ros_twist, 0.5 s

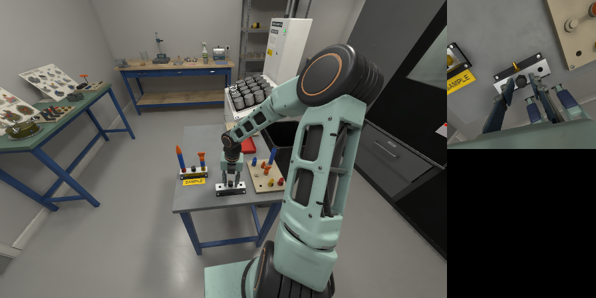R 440 28 41, 0 0 -100, -23 -97 0, 40. Base. Camera 3 124 662, 74 -10 -67, -14 -99 0

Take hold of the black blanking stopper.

twist: {linear: {x: 0.000, y: 0.001, z: 0.001}, angular: {x: 0.00, y: 0.00, z: 0.31}}
gripper: {position: 0.000}
cmd_vel: {linear: {x: 0.000, y: 0.000}, angular: {z: 0.000}}
